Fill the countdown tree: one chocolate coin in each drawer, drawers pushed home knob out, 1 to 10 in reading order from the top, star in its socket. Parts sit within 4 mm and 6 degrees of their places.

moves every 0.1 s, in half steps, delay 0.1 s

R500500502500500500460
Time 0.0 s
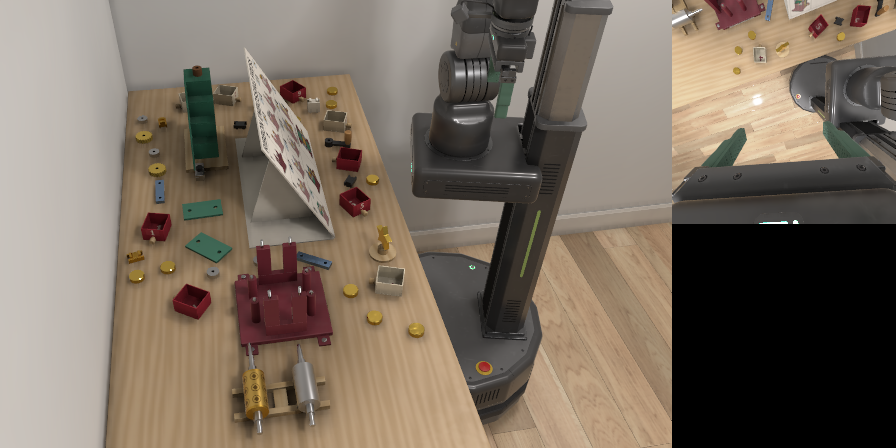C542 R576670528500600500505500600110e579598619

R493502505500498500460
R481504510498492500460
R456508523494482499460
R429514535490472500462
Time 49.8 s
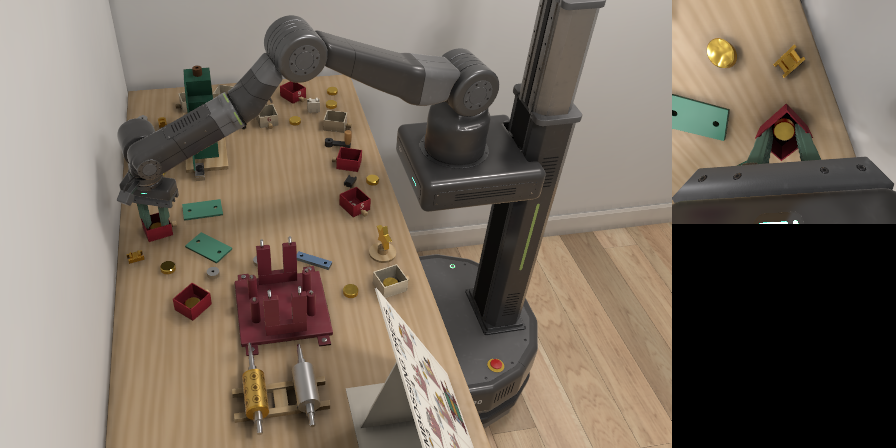C542 R406769547500600501402500519032e485665563

R502498500500500502490
hold
hold
hold
hold
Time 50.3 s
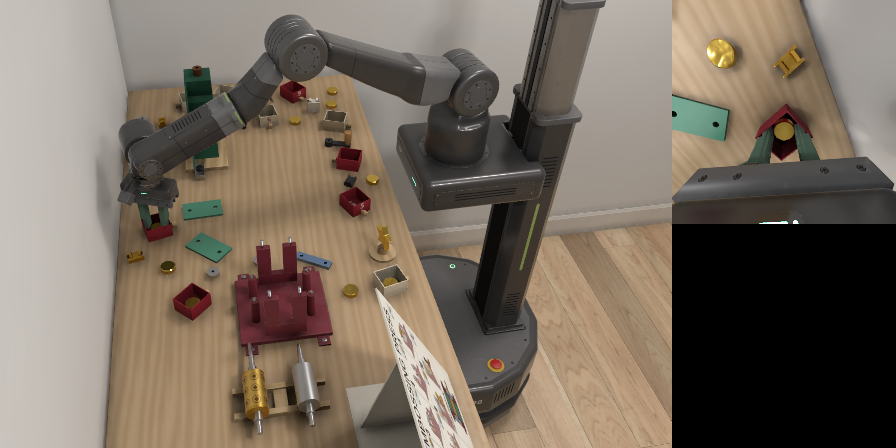C542 R406769546500600501402499519022e485665563

hold
R502496502
R502490502
R502482500500500498500
R502464500
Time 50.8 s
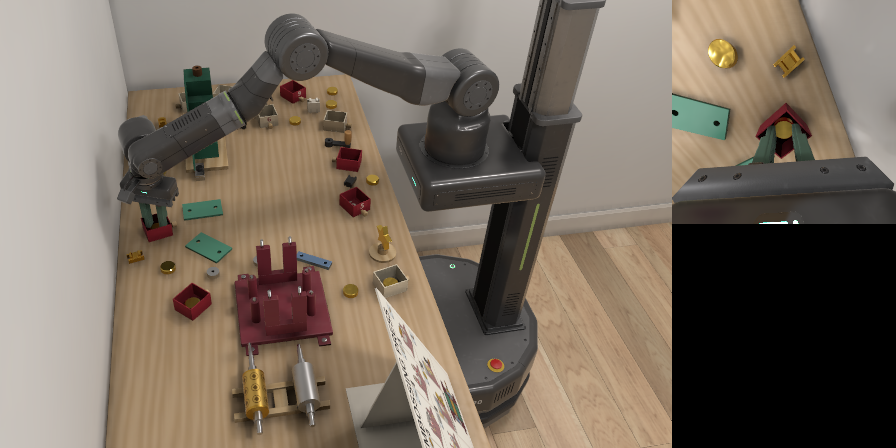C542 R406768547500600501402500519022e486664563

R502450498500504500500
R506448489500516500500
R511462476498530500524
R518480457498548500500
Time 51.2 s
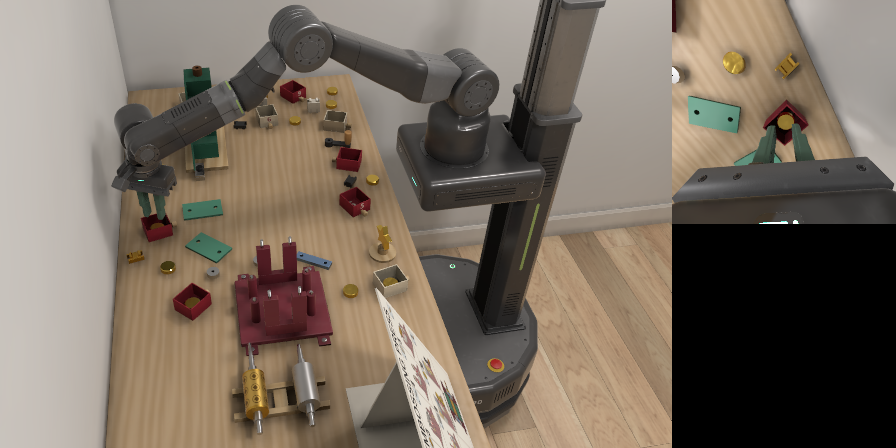C542 R406758545500600501404500527022e488660563

R522496446500564500500
R524504438500574500500
R526508436500578500500
R526508436500578502500
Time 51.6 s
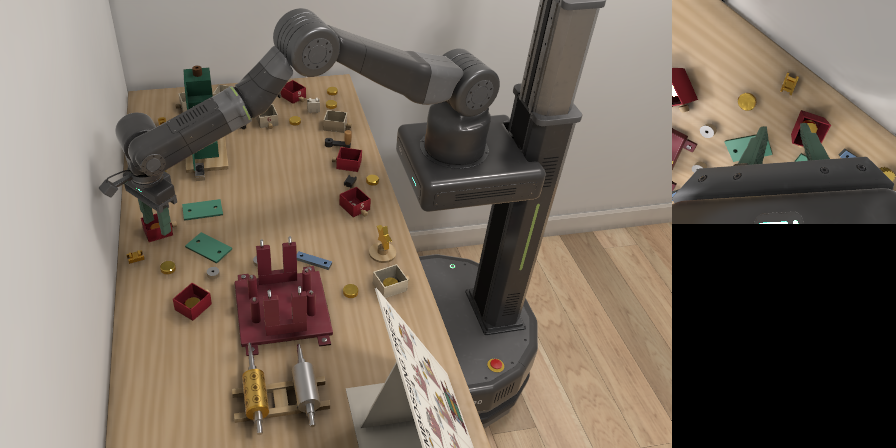C542 R411758532501600500428500569046e491659558

R526510438500574502500
R522514446498564500500
R517518459498550500500
R511516478500532500500
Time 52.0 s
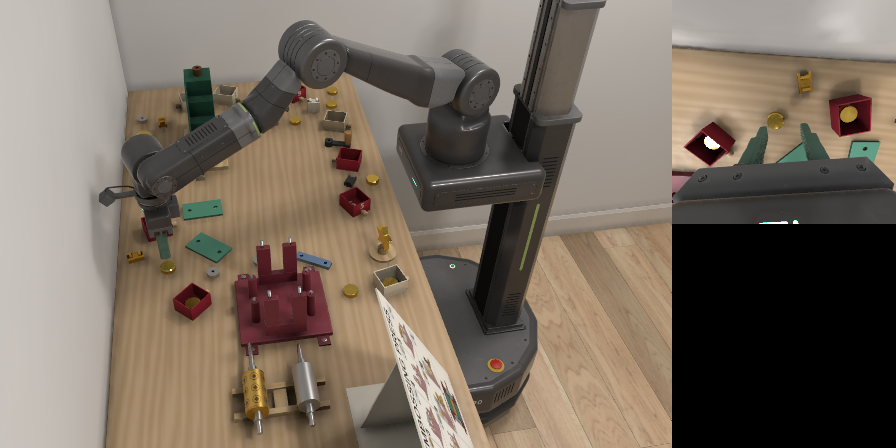C542 R416761520500600500472500596046e494661550

R506512491500514500500
R502506498
hold
hold
